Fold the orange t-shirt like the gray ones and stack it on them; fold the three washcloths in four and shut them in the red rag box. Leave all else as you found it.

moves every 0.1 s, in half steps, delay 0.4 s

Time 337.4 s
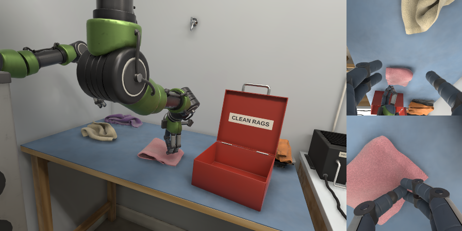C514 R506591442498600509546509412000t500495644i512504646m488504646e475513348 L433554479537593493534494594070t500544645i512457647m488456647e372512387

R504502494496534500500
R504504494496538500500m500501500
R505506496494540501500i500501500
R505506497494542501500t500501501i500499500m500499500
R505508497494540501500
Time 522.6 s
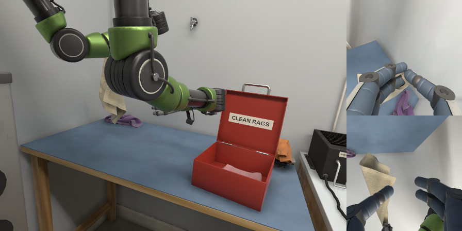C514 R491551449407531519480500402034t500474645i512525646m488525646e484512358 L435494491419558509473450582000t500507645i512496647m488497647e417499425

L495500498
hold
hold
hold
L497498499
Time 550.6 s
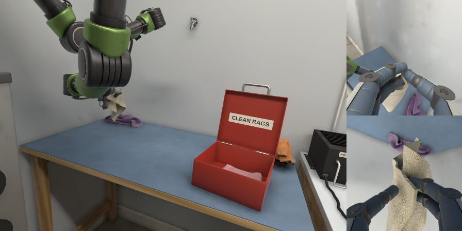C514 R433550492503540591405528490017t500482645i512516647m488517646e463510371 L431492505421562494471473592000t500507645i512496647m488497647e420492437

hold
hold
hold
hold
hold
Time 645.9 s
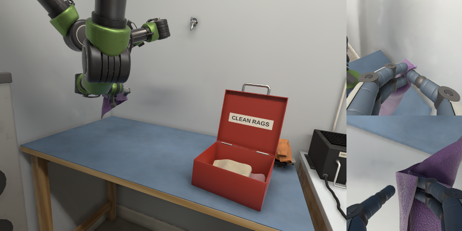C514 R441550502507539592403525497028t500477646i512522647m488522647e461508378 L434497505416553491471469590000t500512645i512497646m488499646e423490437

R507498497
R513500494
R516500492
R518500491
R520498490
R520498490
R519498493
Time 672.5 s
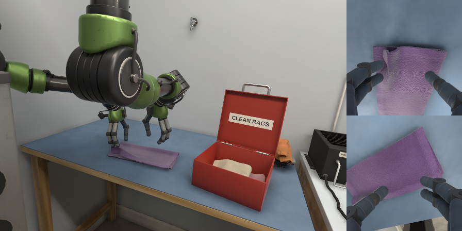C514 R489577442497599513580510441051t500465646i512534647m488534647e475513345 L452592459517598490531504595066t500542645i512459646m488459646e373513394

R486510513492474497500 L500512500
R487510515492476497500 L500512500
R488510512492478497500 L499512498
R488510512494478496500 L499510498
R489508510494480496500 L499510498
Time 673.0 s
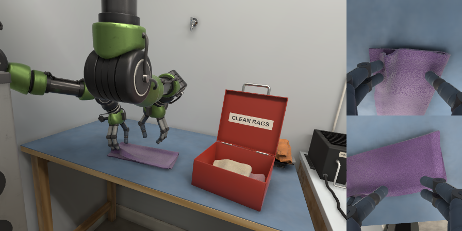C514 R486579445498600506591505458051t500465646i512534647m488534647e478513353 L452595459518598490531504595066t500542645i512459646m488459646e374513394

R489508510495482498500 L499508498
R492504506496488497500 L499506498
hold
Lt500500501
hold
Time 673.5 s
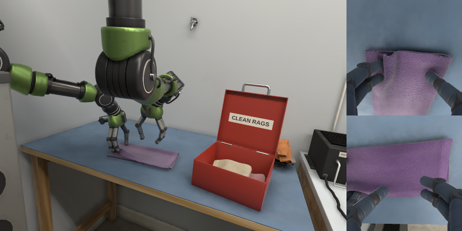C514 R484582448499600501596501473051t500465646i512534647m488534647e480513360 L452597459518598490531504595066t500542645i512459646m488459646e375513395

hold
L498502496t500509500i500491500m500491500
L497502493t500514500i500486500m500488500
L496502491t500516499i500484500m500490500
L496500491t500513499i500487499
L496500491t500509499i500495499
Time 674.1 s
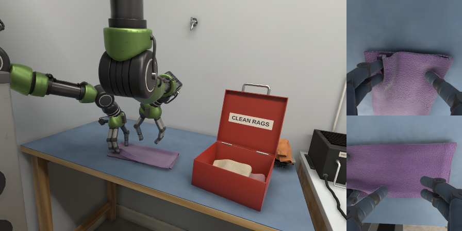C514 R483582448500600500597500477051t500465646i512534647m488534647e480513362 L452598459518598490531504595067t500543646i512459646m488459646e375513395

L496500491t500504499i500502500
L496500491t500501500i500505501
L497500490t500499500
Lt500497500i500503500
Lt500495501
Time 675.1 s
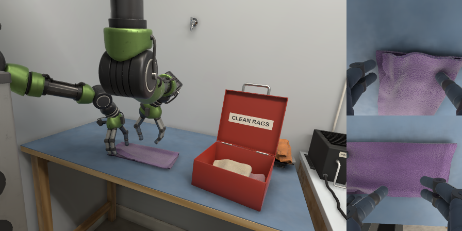C514 R483582448500600500597500476051t500465646i512534647m488534647e480513362 L451598457518598490531504595093t500558645i512447647m488448646e373513394

Lt500496500
hold
R499500498 Lt500494500i500505500m500505500
R496504500 L499494498
R493508503 L499488498t500494500i500505500m500505500
R489512505 L497482499499500498500t500494500i500505500m500505500
R487514506 L498480501t500498500i500501500m500501500
R486516507 L500482504498500496500t500489500i500509500m500509500
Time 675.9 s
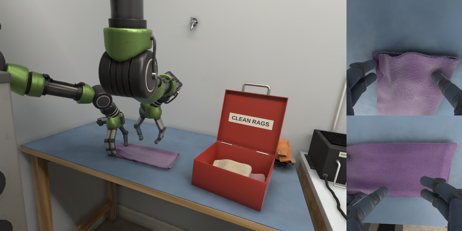C514 R483582448500600500597500476051t500465646i512534647m488534647e480513362 L451598457518598490531504595084t500551645i512450646m488450646e373513393

R485518510 L501486506t500499500i500503500m500503500
R486522509 L502490508t500493500i500506500m500506500
R486524507 L502496508499500498500t500503500i500499500m500499500
R487526506 L503500505499500498500t500503500
R488526503 L502504504
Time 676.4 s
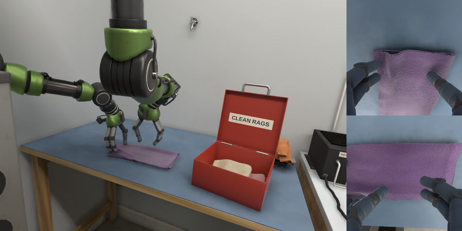C514 R481585450500600500597500476051t500465646i512534647m488534647e480513363 L451595457520597489531504595067t500542645i512457646m488457646e372513393

R493526503 L501508502499500498500
R495526503 L501512502
R496526502 L500514500
R497526499 L500514500
R497526499 L500512500
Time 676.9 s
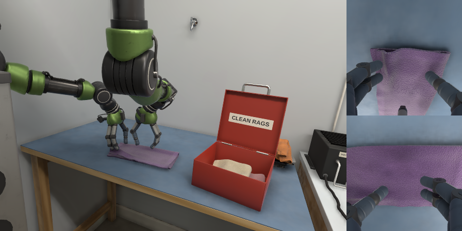C514 R479590451500600499597500476051t500465646i512534647m488534647e480512366 L452595459521597488531505595069t500544645i512457646m488458646e373513393

R499524498 L500508500
R500520500 L499506498
R499518498
hold
hold
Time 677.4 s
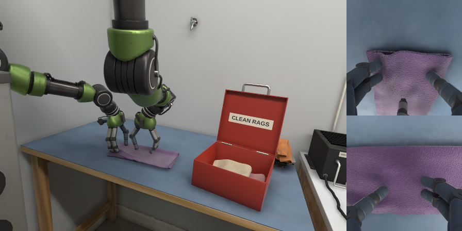C514 R478596452500600500597500476051t500465646i512534647m488534647e480512368 L452597459521597488531505595069t500544645i512457646m488458646e374513394

hold
hold
R496502500t500505500i500495500m500495500
R492502502
R489502501t500505500i500495500m500495500
R489502501t500506500i500495500m500495500 Lt500500501i500500501
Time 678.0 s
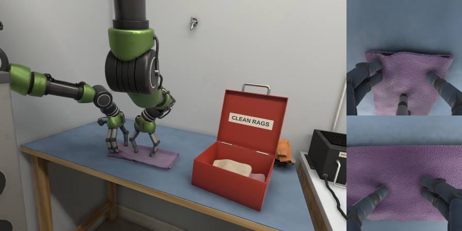C514 R478598452500600500597500476051t500465646i512534647m488534647e481512369 L452598459521597488531505595070t500544645i512457646m488458646e374513394

R489502501t500506500i500495500m500495500
R489502501t500506500i500495500m500495500
R489502501t500506500i500495500m500495500
R490502498t500506500i500495500m500495500
R490502498t500506500i500495500m500495500
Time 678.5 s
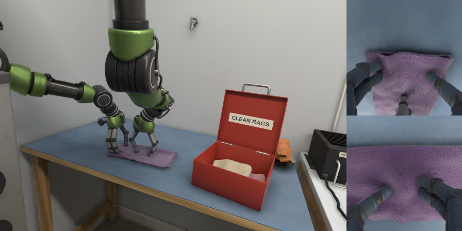C514 R477598453500600500597500476039t500472646i512528647m488528647e480512369 L452598459521597488531505595069t500544646i512457647m488458646e374513394

R490502498t500506500i500495500m500495500
R491502500t500506500i500494500m500495500 Lt500501499i500500499
R491502500t500506500i500494500m500495500
R489502501t500506500i500494500m500495500
R488502499t500506500i500494500m500495500
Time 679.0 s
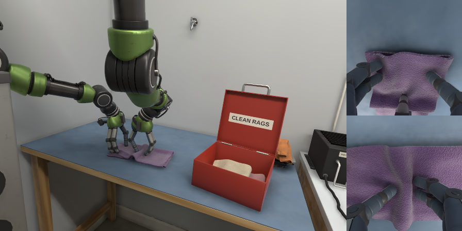C514 R475598453500600500597500476025t500480646i512522647m488523647e480512369 L452598459521597488531505595069t500544646i512457647m488458646e374513394

R490502498t500507500i500494500m500494500
R490502498t500507499i500493499
Rt500507499i500493499m500494499
Rt500502499i500495499m500493499
Ri500498499 Li500500501
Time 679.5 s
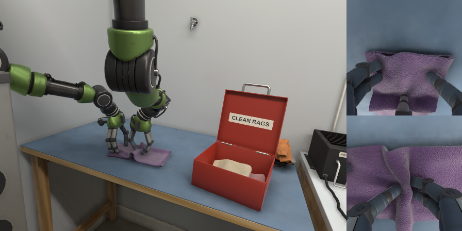C514 R473598454500600500597500476013t500487646i512517647m488517647e480512369 L452598459521597488531505595070t500544645i512457646m488458646e374513394

Rt500512495i500490497m500491497 Lt500500501
Rt500521489i500483493m500485493
Rt500528484i500478490m500479490
hold
hold
hold
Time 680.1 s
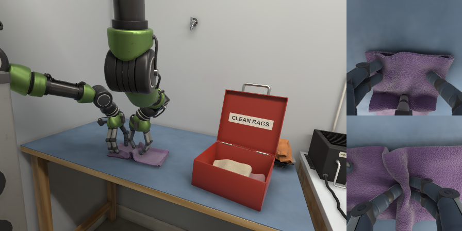C514 R473598454500600500597500476008t500489646i512515647m488515647e480512369 L452598459521597488531505595070t500544645i512457647m488458646e374513394

L496490500
L494480501
L489470501
R498500496 L488462503t500500499
R498492496 L486458503
R500480496 L481454502502498499500
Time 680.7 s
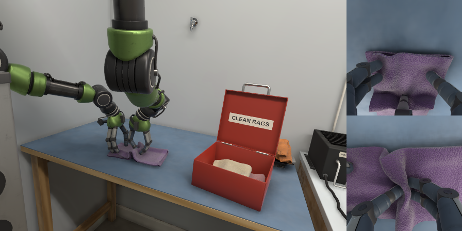C514 R473598454500600500597500476005t500491645i512513646m488514646e480512369 L451597459521597488531505595070t500544646i512457647m488458646e374513394

R500470496 L479452502504498500500
R501460497 L476450501506498499500
R502454499 L471450501508498498500
R501450497 L469450500508498498500
R503448496 L466452499508498498500
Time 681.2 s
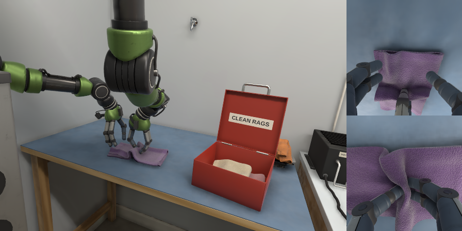C514 R472596453500600500597500476005t500491645i512513646m488514646e479512368 L448589460521597489530504595070t500544645i512457647m488458646e371513391

R503444496500502500500 L465452497509498500500
R505438497500506500500 L462456496509498500500
R507432497503508501500 L462458496508498498500
R510430493503510501500 L462462494506498499500
R514428491502510499500 L464464495506498499500
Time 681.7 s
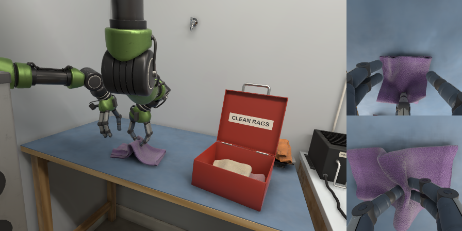C514 R473586453500600500597500476005t500491645i512513646m488514646e479512365 L442579460523597495529498596070t500544645i512457647m488458646e365512385

R517432489502510499500 L468470493506498499500
R522440490502510499500 L471474494
R523454489502510499500
R527464487502510499500
R532472484502512499500
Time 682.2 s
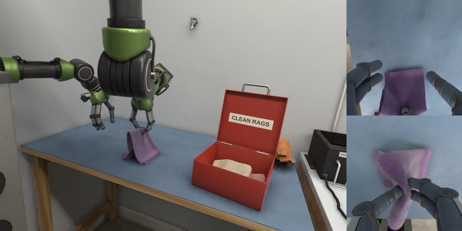C514 R475572452500600501595500470005t500491645i512513646m488514646e479513361 L435571460523597500528494596070t500544645i512457647m488458646e360510378

R539476483502512499500
R544478481502512499500 L499498498
R548482479502510499500
R552484479504510498500
R557486479504510498500
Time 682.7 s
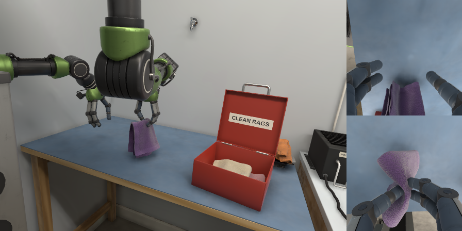C514 R481565450501600503593500463005t500492645i512513646m488514646e479513358 L433570459523597501527493596070t500544645i512457647m488458646e359510376

R560486477502510499500
R559488476502510499500
R560490477502510499500
R559492476502508499500
R558494477502508499500
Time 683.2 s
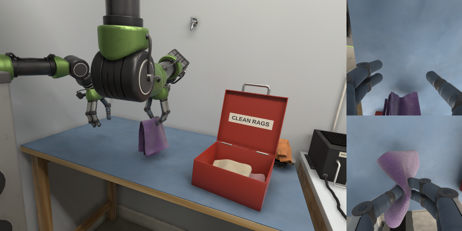C514 R493562446501600504590501456005t500492645i512513646m488514646e479513355 L433569459523597501527493596070t500544645i512457647m488458646e359509376

R556496477502508499500
R552496479
R547498482501506497500
R534498488
hold
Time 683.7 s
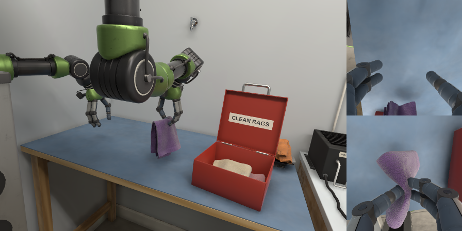C514 R504561442502600506587501451005t500492645i512513646m488514646e479513354 L433569459523597501527493596070t500544645i512457647m488458646e359509376

hold
hold
hold
hold
hold
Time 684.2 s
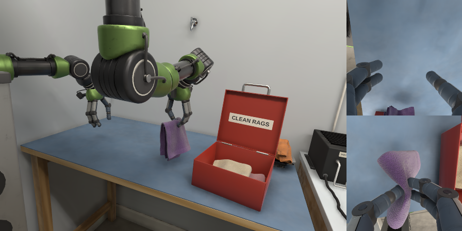C514 R510560440503600506586501449005t500492645i512513646m488514646e479513354 L433569459523597501527493596070t500544645i512457647m488458646e359510376

hold
hold
hold
hold
hold
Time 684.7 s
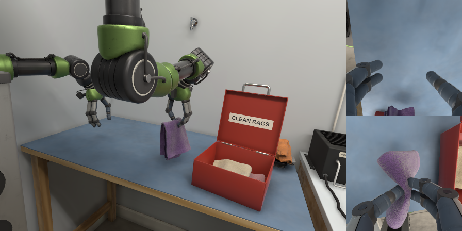C514 R510560440503600506586500449005t500492645i512513646m488514646e479513354 L433569459523597501527493596070t500544645i512457647m488458646e359510376

hold
hold
hold
hold
hold
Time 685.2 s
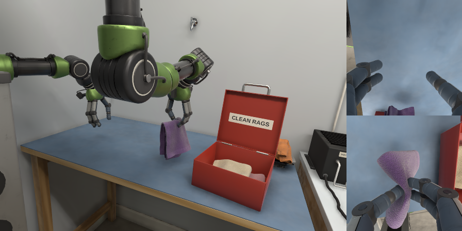C514 R510560440503600506586500449005t500492645i512513646m488514646e479513354 L433569459523597501527493596070t500544645i512457647m488458646e359509376

hold
hold
R514504487501502502500
R531508476501504502500
R551514464
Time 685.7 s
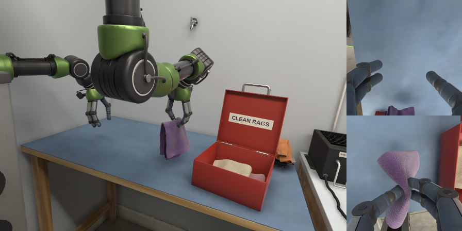C514 R510560440503600506586500449005t500492645i512513646m488514646e479513354 L433569459523597501527493596070t500544645i512457647m488458646e359509376

R566516457
R578516449
R585514446
R588512444501500497500
R588510444503500496500
R586510443505500497500
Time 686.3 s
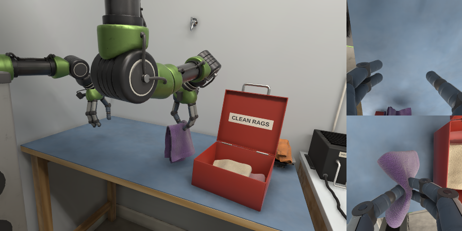C514 R518563435502600506585502448004t500492645i512512646m488514646e480513354 L433569459523597501527493596070t500544645i512457647m488458646e359510376

R584510444506500499500
R581512447505500502500
R576516450503500505500
R569522455
R562526459499500507500
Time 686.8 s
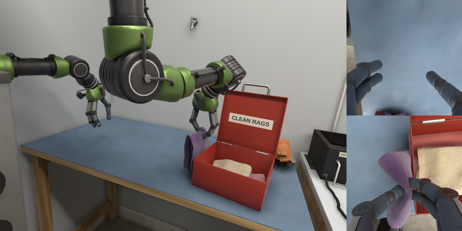C514 R536565424503600509585502448004t500492645i512512646m488514646e483513356 L433569459523597501527493596070t500544645i512457647m488458646e359509376

R558528463497500508500
R554530465498500510500
R549532467499500512500
R545534469500500513500
R542534473497500512500
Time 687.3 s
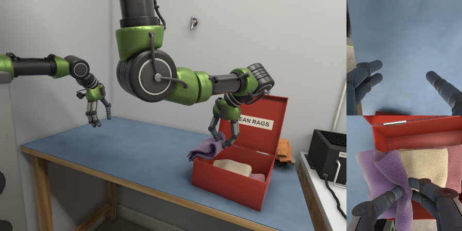C514 R551570415499599510585506449004t500492645i512512646m488514646e492512359 L433569459523597501527493596070t500544645i512457647m488458646e359510376

R538534477496500511500
R534534479497500508500
R530530479497500508500
R524526481
R520522486500500504500
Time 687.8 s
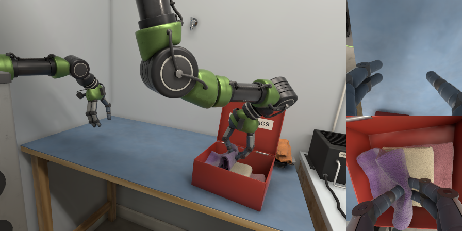C514 R560577409490599509585513449004t500492645i512512646m488514646e503509362 L433569459523597501527493596070t500544645i512457647m488458646e359509376

R511514490
R505506496501500502500
hold
hold
hold
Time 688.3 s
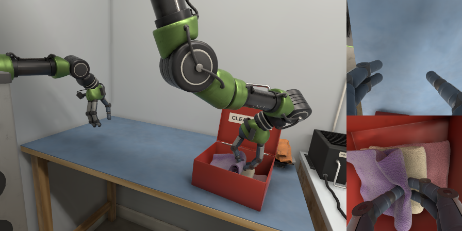C514 R566583405485599508584517448004t500492645i512512646m488514646e511506364 L433569459523597501527493596070t500544645i512457647m488458646e359509376

R499498498
Rt500524486m500481491
R499500498499500498500t500516491i500488495m500487494
R499502498498500496500t500498498i500501499m500499498
R501502497497500493500t500486500i500510500m500508500
R503500496496500491500t500484501i500511501m500509501
R502498495495500489500t500485501i500510501m500510501
R503496496495500489500t500493501i500504501m500505501
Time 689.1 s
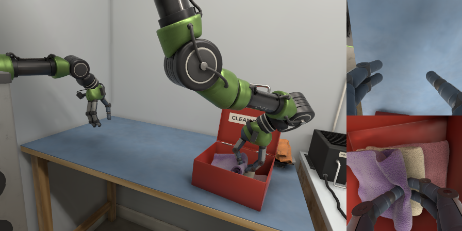C514 R567584405486599508584516448008t500489644i512514646m488515646e512506364 L433569459523597501527493596070t500544645i512457647m488458646e359509376

R502492495495500489500t500499500i500501500m500501500
R503486496497500488500
R503478496498500487500t500503499i500497499m500497499
R501470497500500487500t500506499i500495499m500495499
R496458497499500485500t500501500i500499500m500499500
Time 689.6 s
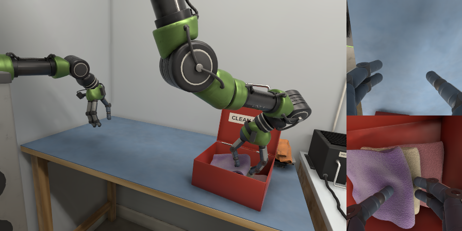C514 R568584404492600505585509448033t500474646i512524647m488524647e509507363 L433569459523597501527493596070t500544645i512457647m488458646e359509376

R495450498500502487500i500501500m500501500
R493456499502506490500t500497501
R494464501505512496500
R494472501507518501500
R494472501508524503500
